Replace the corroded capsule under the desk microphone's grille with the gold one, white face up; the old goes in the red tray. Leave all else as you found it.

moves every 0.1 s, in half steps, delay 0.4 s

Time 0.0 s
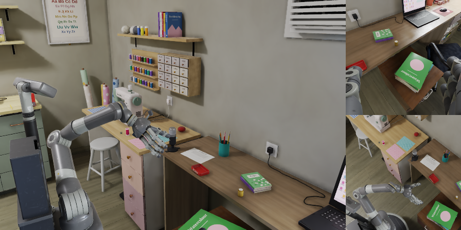C518 R487645581581557487485500401152t500408676i530590678m500590678r470590678e346653605

hold
R500498500
R500492500e500492500
R500484500e500482500
R500476498e500474500
R500468500e500468500
R500460500e500460500
R500454500e502456500
R500448498e504452499
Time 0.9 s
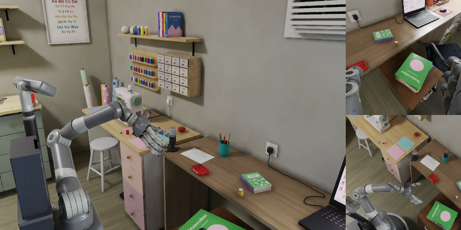C518 R487643581581557487485500401152t500408676i530590678m500590678r470590678e346651605

R500450498e502454498
R500458500e500458500
R500458500e500458500
R500458500e500458500
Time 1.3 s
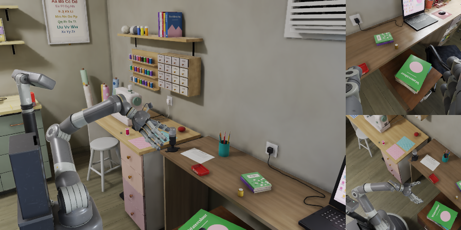C518 R487634581581557487485500401152t500408676i530590678m500590678r470590678e346643605

R500458498e500458500
R500458500e500458500
R500460500e500458500
R500458500e500458500
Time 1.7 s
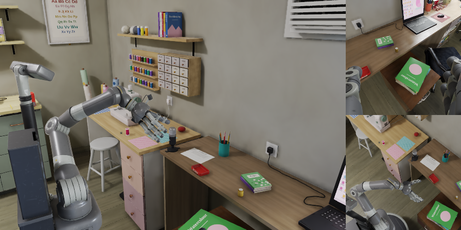C518 R487624581581557487485500401152t500408676i530590678m500590678r470590678e346633605

R500456500e502458500
R500458498e500458500
R500458498e500458500
R500460500e500458500
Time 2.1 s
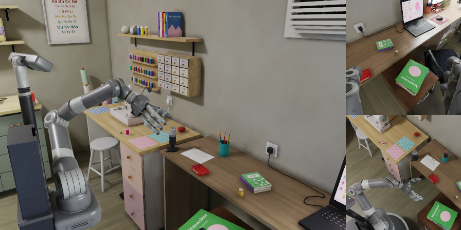C518 R487614581581557487485500401152t500408676i530590678m500590678r470590678e346624605

R500458500e500458500
R500460500e500458500
R500460500e500458500
R500458500e500458500
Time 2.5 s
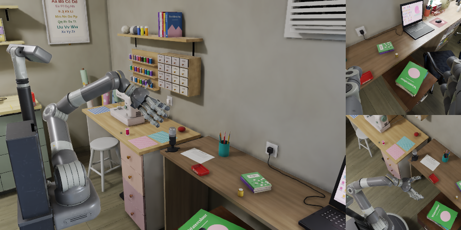C518 R487605581581557487485500401152t500408676i530590678m500590678r470590678e346614605

R500458500e500458500
R500456498e502458500
R502458498e502458500
R502458500e500458500
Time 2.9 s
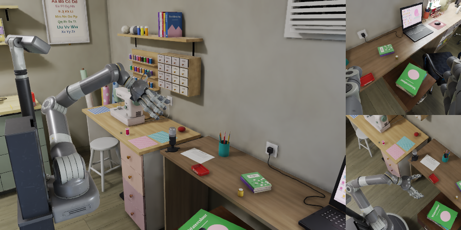C518 R487596581581557487485500401152t500408676i530590678m500590678r470590678e346605605

R500460500e500458500
R498460500e498460500
R500458500e500460500
R500460500e500460500
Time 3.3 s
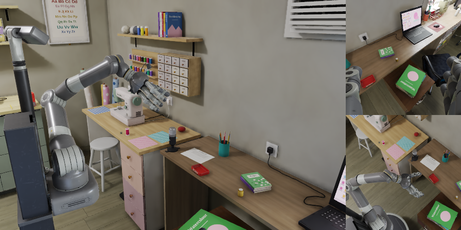C518 R487587581581557487485500401152t500408676i530590678m500590678r470590678e346596605

R500464498e500460500
R500470500e498464502
R500478500e498472502
R500486500e500482500
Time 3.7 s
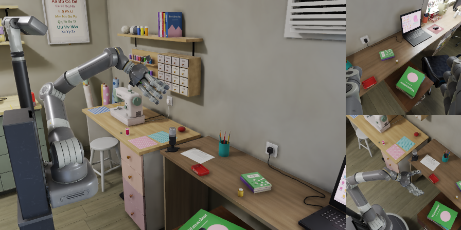C518 R487577581581557487485500401152t500408676i530590678m500590678r470590678e346587605

R500492500
hold
hold
hold
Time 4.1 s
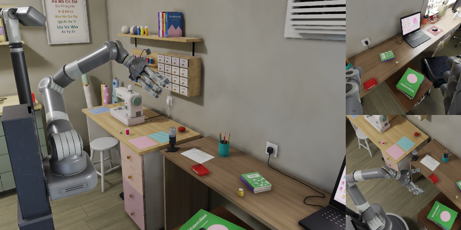C518 R487571581581557487485500401152t500408676i530590678m500590678r470590678e345579606

B500500502
B500500508
B500500518
B500500528
B500500537
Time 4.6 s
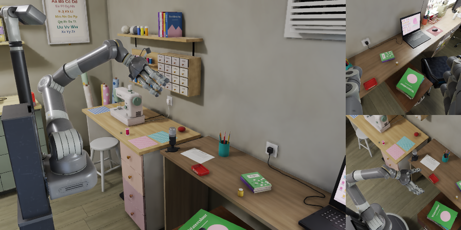C518 R487570581581557487485500401152t500408676i530590678m500590678r470590678e345578605

R500500502 B500500546
B500500554
B500500561
R498498500 B500500567
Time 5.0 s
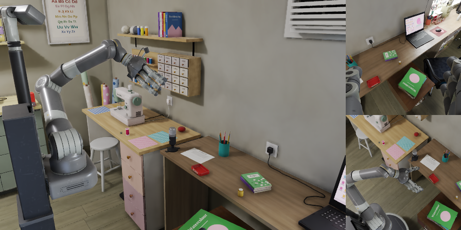C518 R484570587582557491489500401152t500408676i530590678m500590678r470590678e341578604

B500500572
B500500575
R500500500 B500500578
B500500579
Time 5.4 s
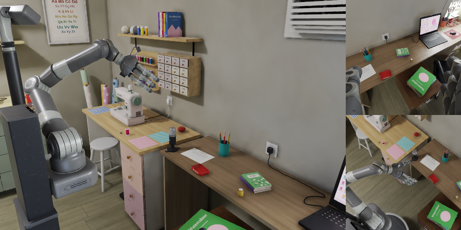C518 R472570604582557504505500400152t500408676i530590678m500590678r470590678e329578598

B500500579
B500500578
B500500576
B500500572
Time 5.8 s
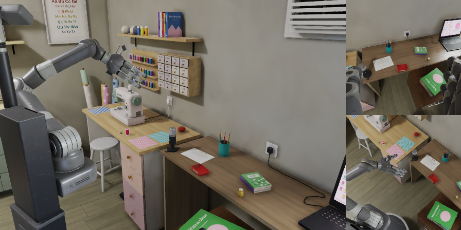C518 R451570625579557523528500404152t500408676i530590678m500590678r470590678e312579586

B500500567
B500500562
B500500555
B500500547
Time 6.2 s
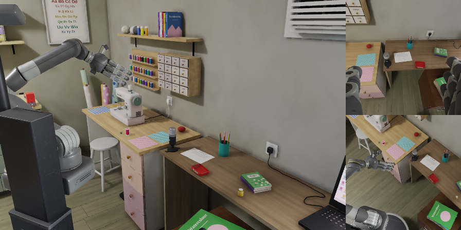C518 R424570641571557541550500413152t500408676i530590678m500590678r470590678e299579570

R502500500 B500500538
B500500529
R504500501 B500500520
B500500510
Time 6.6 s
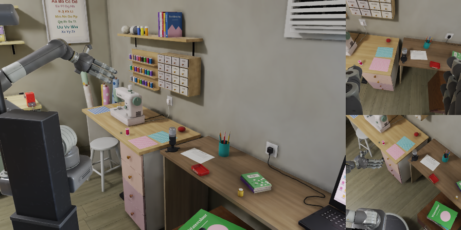C518 R400570648562557554566500425152t500408676i530590678m500590678r470590678e291579555

B504500503
R502500500 B514500499
B527500499
R501502506 B540500499
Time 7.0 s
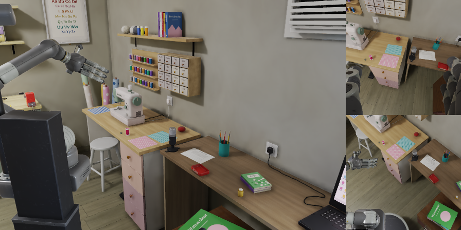C518 R389570650557556559572500431152t500408676i530590678m500590678r470590678e288578548

B550500500
B557500500
B561500500
B560500500
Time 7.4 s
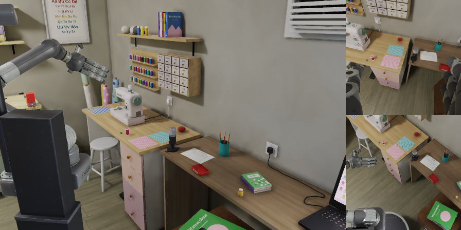C518 R388569656556556560573500432152t500408676i530590678m500590678r470590678e289578553

B557500500
B550500499
B541500499
B529500500
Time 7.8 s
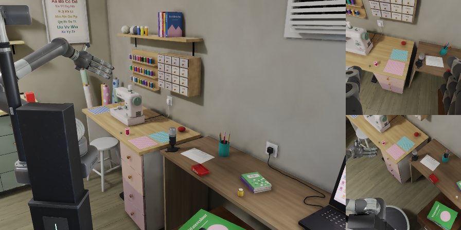C518 R391570680556557560573500432152t500408676i530590678m500590678r470590678e291578577

B515500500
hold
hold
hold
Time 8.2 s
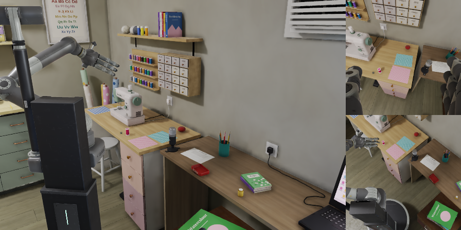C518 R394570703557557560573500431152t500408676i530590678m500590678r470590678e294578600

hold
hold
Ri500506497r500506497
Ri500517492r500517492
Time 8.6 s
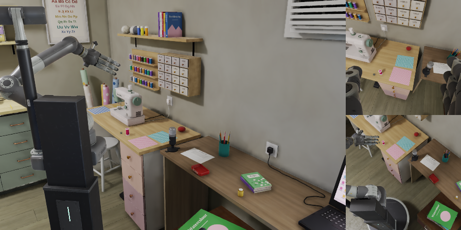C518 R394569706557557560573500431152t500408676i530590678m500590678r470590678e295578603

Ri500522488r500522488
Ri500522487r500522487
Ri500517488r500517488
Ri500513490r500513490
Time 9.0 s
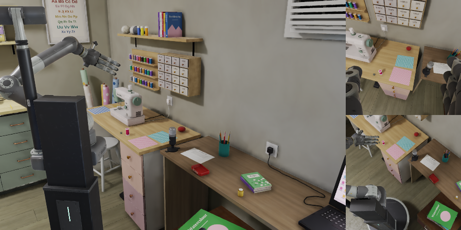C518 R394570706557557560573500431152t500408676i530591678m500590678r470591678e295578603

hold
hold
R510506501498502502500t500504500m500496500
R520514503497506506500t500512500m500488500
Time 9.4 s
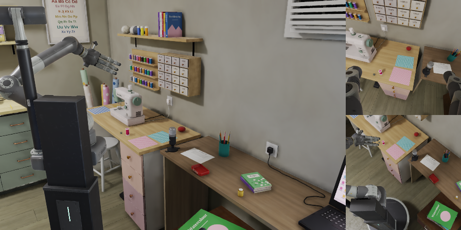C518 R394570706557557560573500431152t500407676i530618663m500590678r470618663e294578603

R537528507494512511500
R555540510491518517500t500510499m500490499
R571552514489522521500t500508499m500490499
R581558516487526520500t500507500m500489500
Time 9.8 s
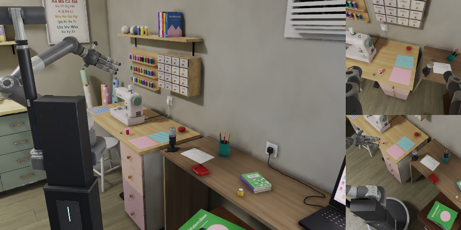C518 R395570706557557559572500431152t500408676i530624658m500589678r470624658e295578604

R583562516485528520500t500507500m500488500
R583562516485528520500t500507500m500487500
R583562516487528520500t500507500m500488500
R583562514487528518500t500508500m500488500
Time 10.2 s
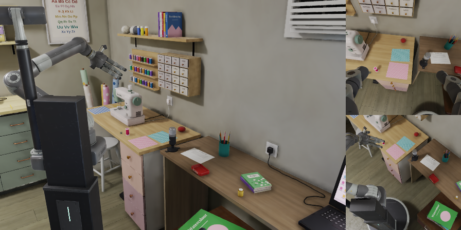C518 R404577707556565550565503424132t500421676i530624658m500576678r470624658e300573615

R581564514486530516500t500508499m500489500
R581566516486530516500t500509500m500495500
R581566516488528514500t500509500m500496500
R581566514492528515500t500510500
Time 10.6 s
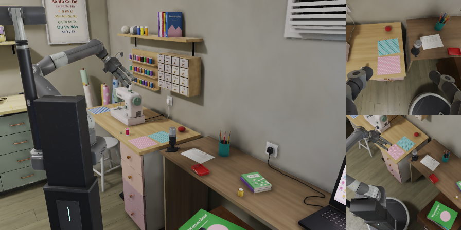C518 R425593711553580528544503410106t500430676i530624658m500559678r470624658e312569636

R579566514497524518500t500510500
R579568514503522519500t500498500m500498500
R581568512507522519500t500505500i500499501m500486499r500499501
R579570512507520519500t500503500i500501499m500499500r500501499
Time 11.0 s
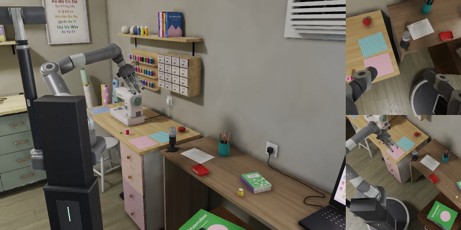C518 R442608714546588508522497403088t500439676i530624658m500550678r470624658e330569656

R577570511507520519500
R577570511505522519500t500501500m500505501
R577570511505522519500t500503500m500503500
R577572513503522519500
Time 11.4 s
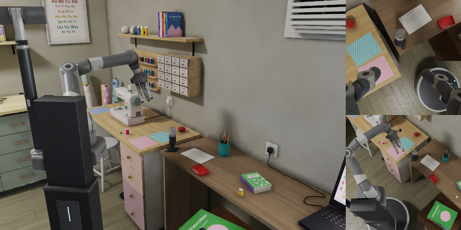C518 R458621716535594500506498400080t500444676i530624658m500547678r470624658e350572670

R577572513503522519500i500502498r500502498
R575570513501520518500
R569564510502518516500
R557554508502516512500
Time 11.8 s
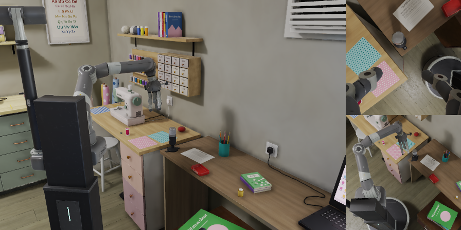C518 R475637718521598498489501401076t500447676i530623658m500546678r470623658e374578678

R537538507501512508500
R521522505501506504500
R510510503502502502500
hold
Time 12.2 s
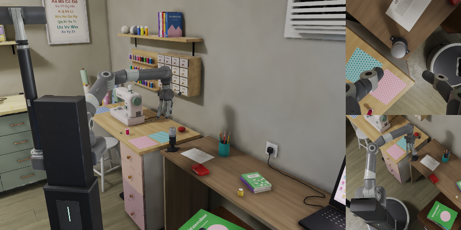C518 R493654720504600497470498405074t500450676i530623659m500547678r470623659e400588681

hold
hold
hold
hold
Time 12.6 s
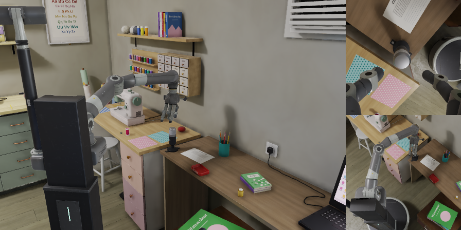C518 R499660721498600497465496407074t500450676i530623659m500547678r470623659e411593680

R500502500500506500500t500502500i500502498m500497500r500502498
R498508500500516500500t500509499i500499500m500486498r500499500
R498518500500530500500t500503500i500502498m500495500r500502498
R498526502500542500500t500511499i500500499m500485498r500500499e492532511
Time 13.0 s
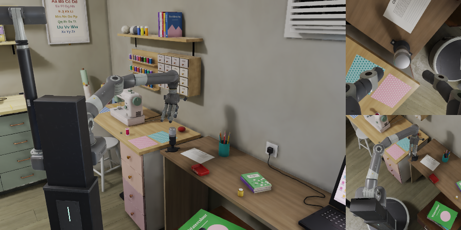C518 R499660721499600497465497407074t500450676i530623659m500547678r470623659e411593680

R498534502500556498500t500499500i500505496m500506501r500505496
R496540499500564498500
R496538499500558500500i500505496r500505496
R498536500500550500500i500504496r500504496
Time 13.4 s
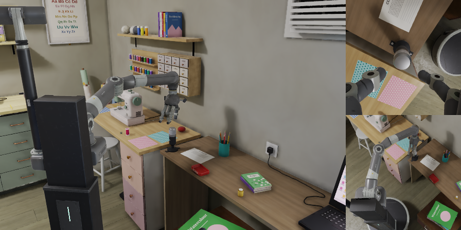C518 R498662721498600497453497412061t500455676i530620662m500539677r470620662e410595681

R500538498500544500500
R500538500500540500500t500499500
R500538500502536500500i500501499r500501499
R500538500500534500500
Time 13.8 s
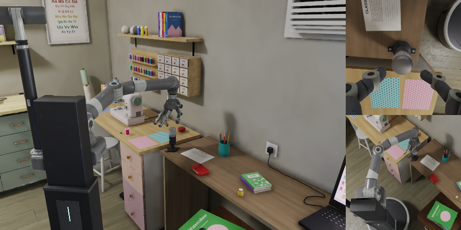C518 R498671722498600498417497444066t500455676i530623659m500544678r470623659e408603684

R500530500500528500500
R500518500500518500500e498520502
R500508498500508500500e502516502
hold
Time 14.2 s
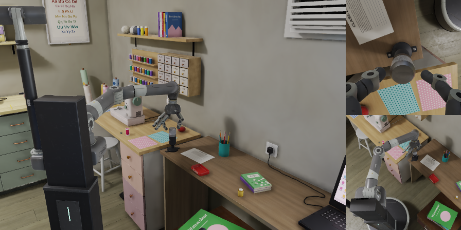C518 R498680721497600499404497472067t500454676i530625657m500544678r470625657e408610685

R500500500
hold
Rt500504500m500496500
Rt500512500m500488500
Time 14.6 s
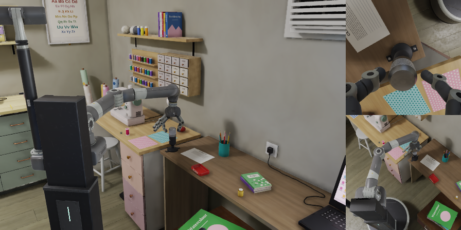C518 R498683721497600499401497484067t500454676i530625657m500544678r470625657e408615686

R498502500m500488500
Rt500512500m500488500
Rt500505499i500498502m500493498r500498502
Rt500513496i500494505m500481494r500494505
Rt500522493i500493506m500468488r500493506
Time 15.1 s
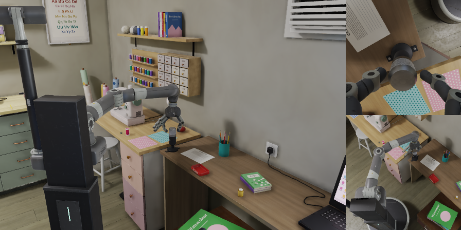C518 R498683721497600499401497483060t500457676i530625657m500540678r470625657e408615686

Rt500523492i500492506m500467487r500492506
Rt500526492i500492506m500465486r500492506
Ri500492506m500465487r500492506
Ri500492505r500492505
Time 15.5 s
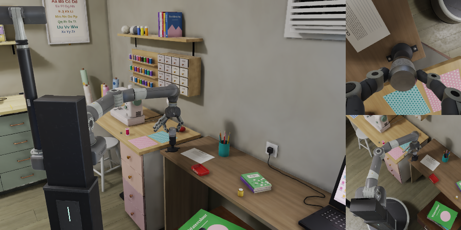C518 R498683721497600499401497483047t500463676i530623659m500533678r470623659e408615686

Ri500492505r500492505
Ri500492505r500492505
R498498500500496500500i500492505r500492505
R498498500500470500500i500492505r500492505
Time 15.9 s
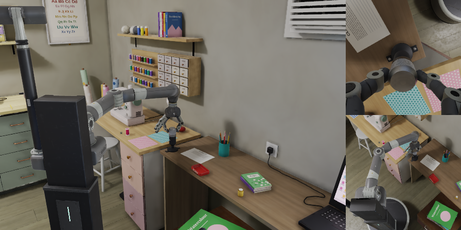C518 R498684721497600499401497483045t500464675i530614665m500532677r470614665e408616686

R498498500500440502500
R498498500500416502500
R498498500500402500500
R498498500500398500500e499472496
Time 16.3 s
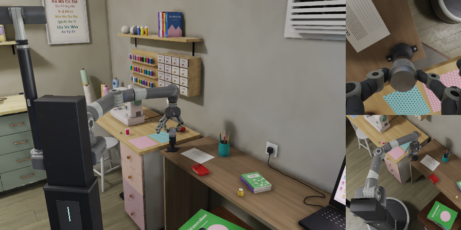C518 R498684721497600499401497483045t500464675i530605671m500532677r470605671e408615686

R498498500500396500500
R498498500500396500500
R498498500500398500500
R498498500500398502500e501470492
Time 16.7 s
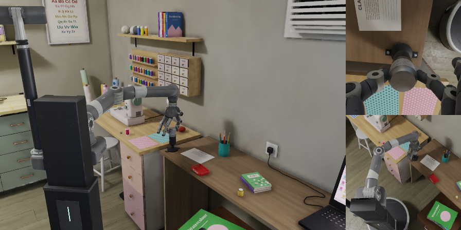C518 R498684721498600498427497432045t500464675i530598675m500532677r470598675e408609685

R498498500500398500500
R498498500500398500500
R498498500500396500500
R498498500500396500500
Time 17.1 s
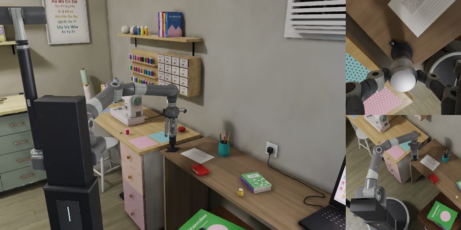C518 R498684721500600497496497400045t500464675i530598675m500532677r470598675e408603683

R498498500500398500500e506468487
R498498500500398500500
R498498498500398500500
R498498498500398500500
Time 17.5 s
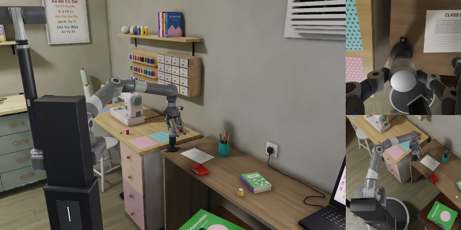C518 R498684722502600498568497427045t500464675i530598676m500532678r470598676e409595681

R500498500500398500500
R500500500500398500500e521476481
R500498500500400500500
R500498500500400500500
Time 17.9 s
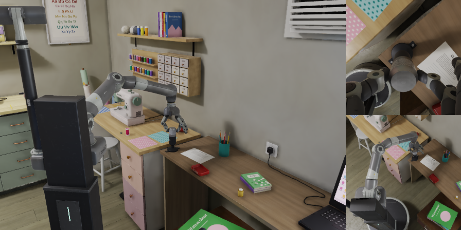C518 R498683722503600500600497496045t500465675i530598676m500533678r470598676e411588678

R500500500500398502500
R500498500500398500500
R500498500500400500500e523488481
R498500500500400500500
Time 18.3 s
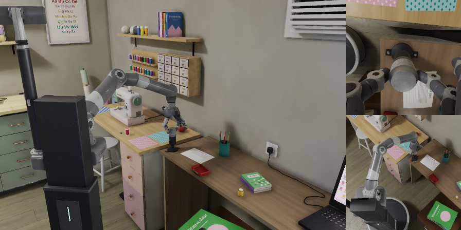C518 R498683722503600502574497567045t500465675i530598676m500533678r470598676e416582673

R498500500500398500500
R498500500500398500500
R498500500500400500500
R498498500500400500500
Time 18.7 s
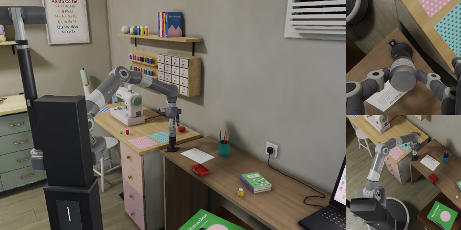C518 R498683722500600503505497600045t500465675i530598676m500533678r470598676e422578668

R498498502500398500500e522502487
R498500500500398500500
R498500500500402500500
R498500500500414500500
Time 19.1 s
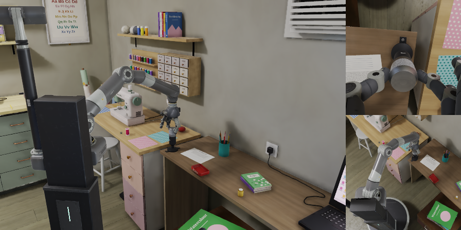C518 R498683721498600503434497575045t500465675i530598676m500533678r470598676e428576663

R498500500498428500500t500518495m500472491e520502485
R498500500498456500500t500506499m500490498
R498500500500484500500t500499500m500501500
Rt500498500m500502500
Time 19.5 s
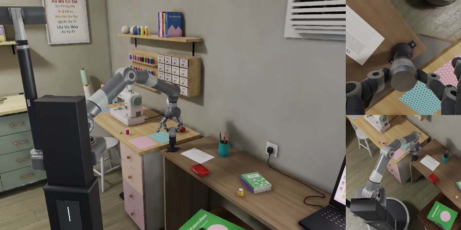C518 R498683721497600501400497507045t500465675i530598676m500533678r470598676e433576659

R498500500500500500500t500498500m500503500
Rt500497500m500504500
Rt500494500i500513492m500507500r500513492
Rt500493500i500516490r500516490
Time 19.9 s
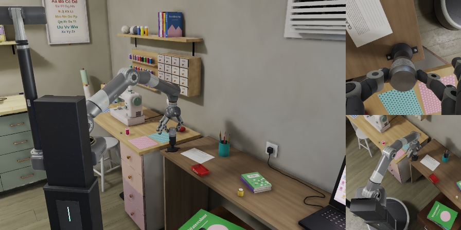C518 R498683721497600499404497472047t500463676i530598676m500533678r470598676e435576657

R500500500500506500500t500496500i500516490r500516490
R500500500500530500500t500499500i500515489r500515489e509498491
R500500500500558500500i500511491r500511491
R502500498500582500500t500501500i500508493r500508493
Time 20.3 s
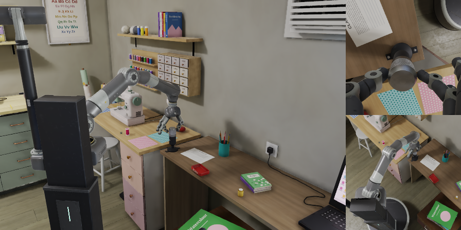C518 R498683721497600499404497471054t500460676i530598675m500537678r470598675e435576657

R498500502500596500500
R498498502500600500500
R500498500500602500500
R502500498500602500500
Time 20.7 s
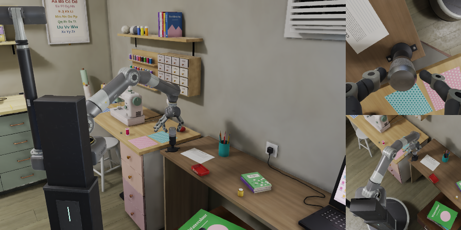C518 R498683721497600500400497494063t500455676i530620661m500541678r470620661e436576656

R500500500500600500500
R500500500500600500500
R500500500500600500500
R500500500500600500500
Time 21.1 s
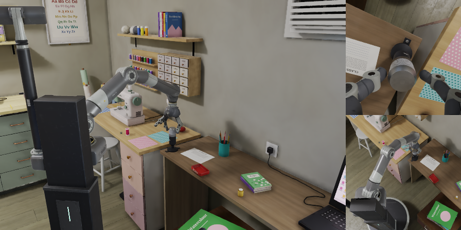C518 R498683722497600502424497564062t500456676i530624657m500542678r470624657e432575659

R500500500500600500500e466510525
R500500500500600500500
R498500500498600500500
R500500500498602500500
